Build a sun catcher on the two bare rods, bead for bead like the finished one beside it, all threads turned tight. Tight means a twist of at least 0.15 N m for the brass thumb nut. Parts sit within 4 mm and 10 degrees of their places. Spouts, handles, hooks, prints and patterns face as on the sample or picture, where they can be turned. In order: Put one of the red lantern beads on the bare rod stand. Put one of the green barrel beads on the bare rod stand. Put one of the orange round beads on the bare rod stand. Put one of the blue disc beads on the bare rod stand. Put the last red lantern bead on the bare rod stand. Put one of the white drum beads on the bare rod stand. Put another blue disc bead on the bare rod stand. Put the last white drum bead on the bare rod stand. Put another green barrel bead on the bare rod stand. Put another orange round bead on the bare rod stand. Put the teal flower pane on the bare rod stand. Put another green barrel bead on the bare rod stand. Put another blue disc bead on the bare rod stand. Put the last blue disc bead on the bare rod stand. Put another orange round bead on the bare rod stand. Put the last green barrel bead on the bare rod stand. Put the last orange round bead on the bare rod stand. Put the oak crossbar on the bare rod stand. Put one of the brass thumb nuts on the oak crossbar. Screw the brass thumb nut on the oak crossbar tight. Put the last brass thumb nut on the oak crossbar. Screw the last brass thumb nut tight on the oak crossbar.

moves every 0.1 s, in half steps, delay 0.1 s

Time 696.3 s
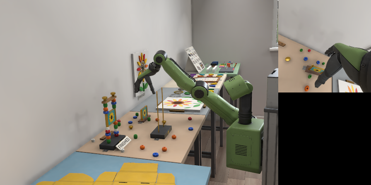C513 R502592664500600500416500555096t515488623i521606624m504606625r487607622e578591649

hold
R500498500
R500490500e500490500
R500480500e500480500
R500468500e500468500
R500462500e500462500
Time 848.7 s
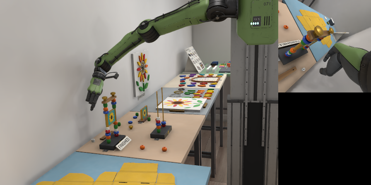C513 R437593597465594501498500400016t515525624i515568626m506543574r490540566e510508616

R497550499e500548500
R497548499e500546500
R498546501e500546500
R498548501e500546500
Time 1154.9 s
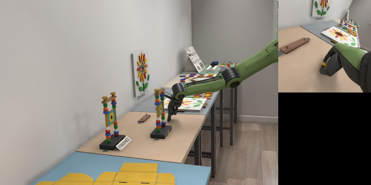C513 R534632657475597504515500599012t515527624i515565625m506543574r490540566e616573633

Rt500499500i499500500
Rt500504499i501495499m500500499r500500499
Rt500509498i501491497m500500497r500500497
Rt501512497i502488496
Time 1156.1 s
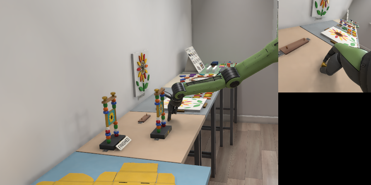C513 R534629657476597504517500599009t515529624i516563625m507543566r490541558e616572633

R500468500500504496500
R500478500
Rt502512497m500501499r500501499
hold
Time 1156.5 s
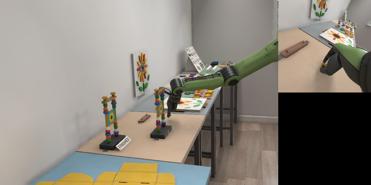C513 R534626657478597504518500598009t515529624i516563625m507544563r490542557e615571633

hold
R500482500500504500500
R499462498501508502500
R492440493503506510500
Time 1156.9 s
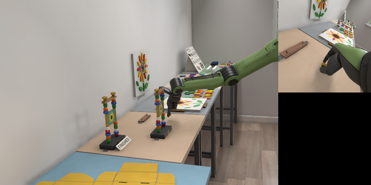C513 R534622657477597505521499598010t516529624i516563625m507544563r490542556e614570634

R486432487505502518500
R480440481508494526500
R477456479509486532500
R477470476508480535500
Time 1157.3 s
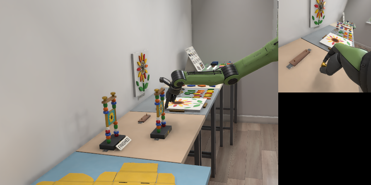C513 R530610653461592509517498598010t516529624i516563625m507544563r490542556e617571639

R478472478507478533500
R479474480505478534500
R481478479503478533500
R481480479502476531500
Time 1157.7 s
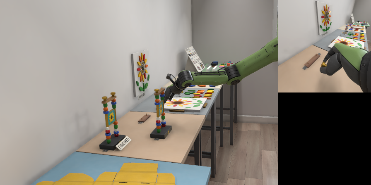C513 R525605649440580504503497600010t516529624i516563625m507544563r490542556e623572647

R480480481499474531500
R480480481499472531500
R481480483496472530500
R481480483494470526500
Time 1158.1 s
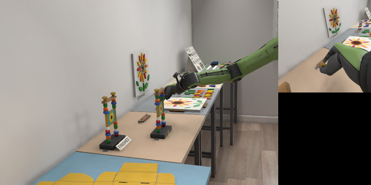C513 R520599644423563488482497598010t516529624i516563625m507544563r490542556e627569656

R483480482491470525500
R482478480489468522500
R481474483488468520500
R482474485487466519500
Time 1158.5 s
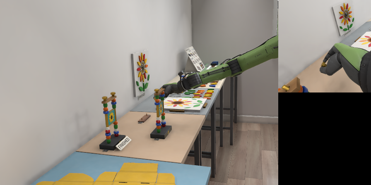C513 R516594640420549466461499592010t516529624i516563625m507544563r490542556e629562663

R482474485487464514500
R484472484485464511500
R484470484484464509500
R487468485483464507500
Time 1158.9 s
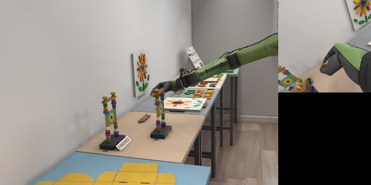C513 R513588636428538442438504579010t516529624i516563625m507544563r490542556e629553668

R488468486481466506500
R490466487481466506500
R494466485480466509500
R500464484480466509500
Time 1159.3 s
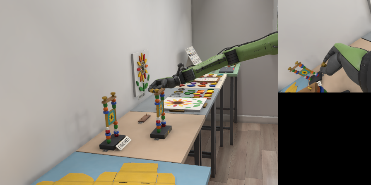C513 R512581633441527424423510563010t516529624i516563625m507544563r490542556e628549669

R506466483478468510500
R510466481477470513500
R514468480477470515500
R518470479477472515500
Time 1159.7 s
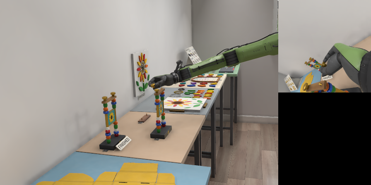C513 R514573628460507408409511540010t516529624i516563625m507544563r490542556e627552667

R521472477475472516500
R525476475474474519500
R525480475474476519500
R525488475476480518500
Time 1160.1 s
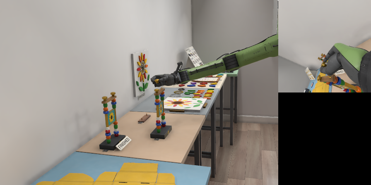C513 R520568623478486403403505522010t516529624i516563625m507544563r490542556e626559662

R521498477479484516500
R516514484485492511500
R508524491
R505520497497500502500
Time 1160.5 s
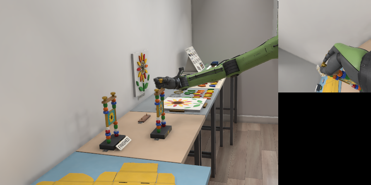C513 R523570620484477404401500517010t516529624i515563625m507544563r490542556e625565656

R502508499
hold
hold
R500502500502502503500
R501508502503502505500
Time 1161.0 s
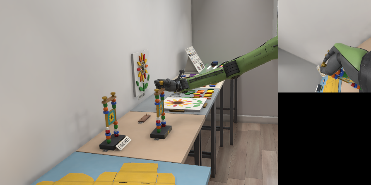C513 R523571620484476404401499517010t516529624i516563625m507544563r490542556e625567655

R503512501502502503500
R503514501501502502500
R500514500
R500512500500502500500
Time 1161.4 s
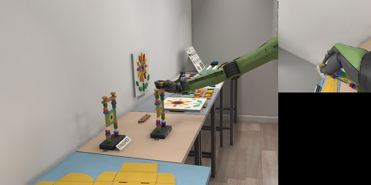C513 R523574620482477404402497519010t516529624i516563625m507544563r490542556e625568654

R500510500500502500500
R500510500
hold
hold
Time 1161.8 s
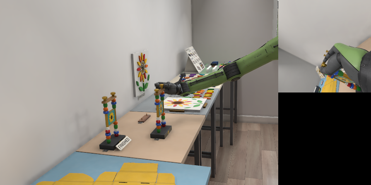C513 R523576620481477405402497520010t516529624i516563625m507544563r490542556e625569653

hold
Rt501506498i501495499
Rt500499500i500499500
Rt500498500i500501500
Rt500498500i500503500
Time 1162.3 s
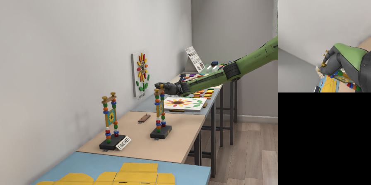C513 R523576620481477405402497520012t515527624i515564625m507544563r490542556e625569653

Rt500497500i500504500
Rt500494500i500506500m500499503r500499502
R500502500t500495500i500506500m500500506r500499505
Rm500499507r500499505
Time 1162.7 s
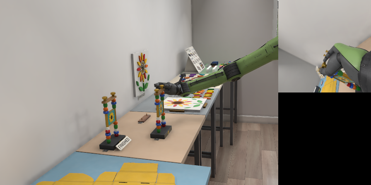C513 R523576620481477405402497520018t515523624i515569625m507544565r490542557e625569653

R500500500500500500500m500500506r500499506
Rm499500505r500499505
hold
Rm500500502r500500502
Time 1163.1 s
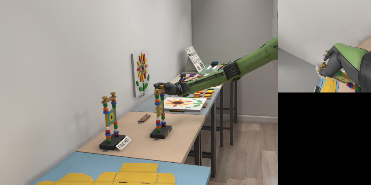C513 R523576620481477405402497520022t515521624i516572625m506544573r490540565e625569653

hold
Rm500500501r500500501
hold
R500488500504498500500
R497464502509498500500
R495452503519498501500
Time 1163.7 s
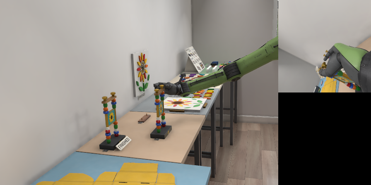C513 R523575620482479404402497519022t515521624i516572625m506543574r490540566e625567655

R491456500530504499500
R487468493537508500500
R482476489537512500500
R480482486535516501500
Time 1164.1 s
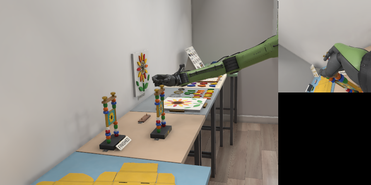C513 R521567620479499402403492522022t515521624i516572625m506543574r490540566e626557663

R480486486535518501500
R482490485536520503500
R484492484534520504500
R486494483532522505500
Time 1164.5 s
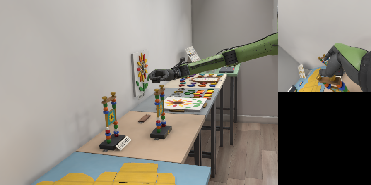C513 R516566617464525410407483532022t515521624i516572625m506543574r490540566e626548667

R488496484532522505500
R491498484531524506500
R495498487529526507500
R498500488529526507500
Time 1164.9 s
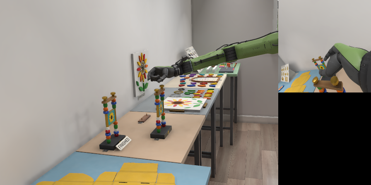C513 R513566614449541425414472542022t515521624i516572625m506543574r490540566e625545668

R501500490529526507500
R504502491528526505500
R505500493528528505500
R507500492529528502500
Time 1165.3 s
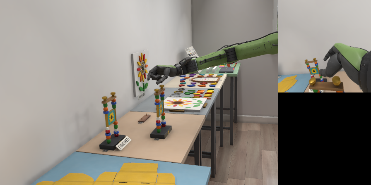C513 R513566613437551442423460550022t515521624i516572625m506543574r490540566e625550666

R507500492529528498500
R508500493528526493500
R508498493528524489500
R509496495527524483500
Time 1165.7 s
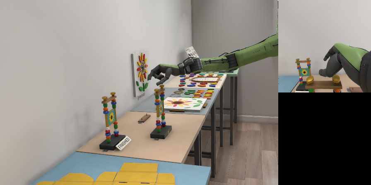C513 R514567613429564470432451555022t515521624i516572625m506543574r490540566e624560659

R507496496525522479500
R507496496525518475500
R509496500523514471500
R509494500521512468500
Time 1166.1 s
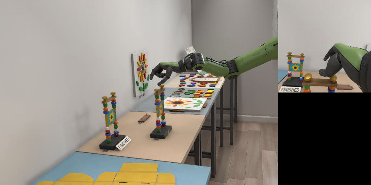C513 R516567613439579491431453555022t515521624i516572625m506543574r490540566e619567646

R508494502518510467500
R506494503517506465500
R507496505516502463500
R508496507513500463500
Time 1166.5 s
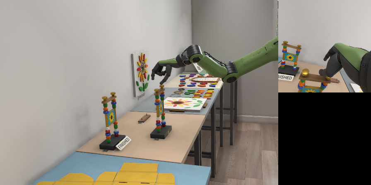C513 R518566613457590502425463554022t515521624i516572625m506543574r490540566e612566634

R509498508511498462500
R508498509509496463500
R507500512509494463500
R508500514507492464500
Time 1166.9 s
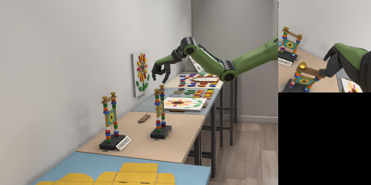C513 R521566615482598509416480550022t515521624i516572625m506543574r490540566e607561626

R508502514505492468500
R506502510503494473500
R505500509501494481500
R503500505501496490500
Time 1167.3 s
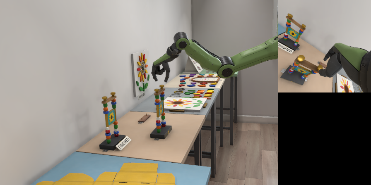C513 R523567618504599512411498545022t515521624i516572625m506543574r490540566e604555621

hold
hold
hold
Rt500499501i500502501m500500501
Rt500492502i501510502m500501512
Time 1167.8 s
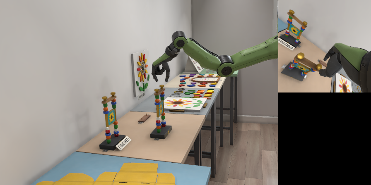C513 R523567618506599513410500544024t515520625i516574626m506543575r490540566e603555621

Rt500481502i503520502m499513534
Rt500473499i506527499m499544547
Rt500476497i506520498m501557536
Ri505512497m501546515
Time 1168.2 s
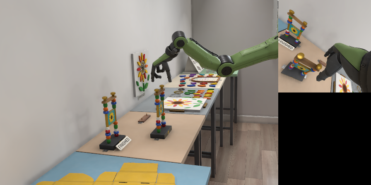C513 R523567618506599513410500544082t515494625i521601626m505582624r490540566e603555621

Rm501525501
hold
hold
R502504499499502498500t500508501i500493500m500490500
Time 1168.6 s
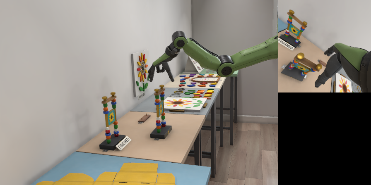C513 R523567618506599513410500544096t515488623i523602625m506606625r490540566e603555621

R502510499t500511501i500490500m500488500
R500512500500502500500t500515501i500490500m500488500
R500514500t500512500i501491499m500488500
R500512500500502500500t500512500i500489500m500488500
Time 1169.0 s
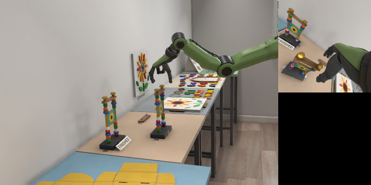C513 R523569618507599513411500546068t515505624i524588625m506589625r490540566e604556621

R502512499500502500500t500513500i500489500m500488500
R500512500500502500500t500512500i500488500m500488500
R500512500t500510500i500489500m500489500
R500512500500502500500t500501500i500499500m500499500
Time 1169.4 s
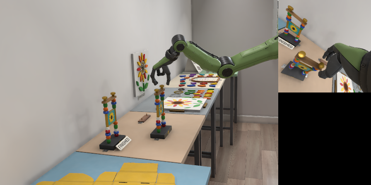C513 R523572618507599512412500547040t515519625i524574626m506574625r490540566e604557621

R502512499t500506499i500497499m500497499r500500498
R502512499500502500500t500499500i500499500m501500500r499500500
R500512500t500503500i500496500m500496500r500500499
Ri500498500r500500501
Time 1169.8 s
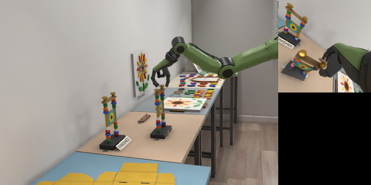C513 R523574619507599512412500548037t515520624i524572625m506573625r490540565e605558622

Rt500504500
Rt500499500m500501500
Rt500499500m500500501
Rt500504500i500497500m500496500
Ri500496500m500495500
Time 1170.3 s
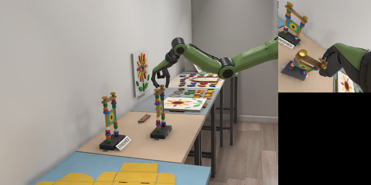C513 R523574619507599512412500548034t515522624i524571625m506571626r490540566e605558622

Rt500505500m500494500
Rt500504500i500496500m500495500
Rt500504500i500496500m500495500
Rt500504500i500496500m500495500
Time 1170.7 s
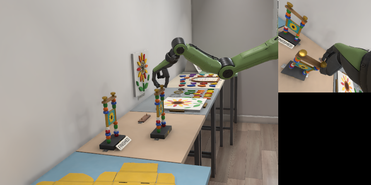C513 R523574619507599512412500548021t515529624i524565625m506564626r490540566e605558622

Rt500504500i500496500m500495500
Rt500499500i500496500m500500499
Rt500503499i500499500m500497499
Rt500509498i499498499m500495498r500500498
Rt501512497i499497499m500494498r500500497
Rr500500497
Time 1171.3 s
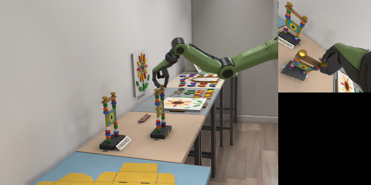C513 R523574619507599512412500548018t515530624i523563625m506562626r490540564e605558622

R502500499498502501500i500496499m500493498r500500497
R502500499495512503500i500495499r500500497
R500500500491520508500r500500497
R501500502487528510500
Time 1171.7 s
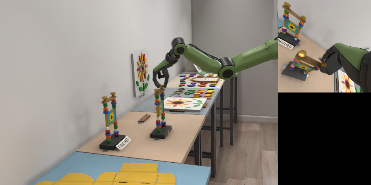C513 R523574619505600508416500554017t515530624i524563625m506562626r490540560e605558622

R503500501485530511500t501511497i499495498m499493497r500501497
R503500501485532511500t501513496m499492497
R503500501486530512500i499494498r500501498
R503500501487530514500t502514496m500492497r500501498
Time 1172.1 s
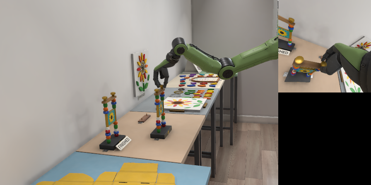C513 R523574619498600498430500571016t515531624i524563625m506562626r490541557e605559623

R503500501489528513500t501512497i499495499m500493497
R503500501491524512500t501513496i499494498m500492497r500501499
R502500499492520511500t501514496r500501499
R502500499
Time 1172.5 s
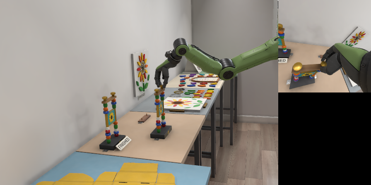C513 R523574619488599492443500582016t515531624i524562625m506562625r490543556e606560624

R502500499498504501500i498494498
Rt501512497i498495499m500493498
Rt501509497i499496499m501494498
Rt501508498i499496499m500496499
R499498498t500503499i500498499m500498499
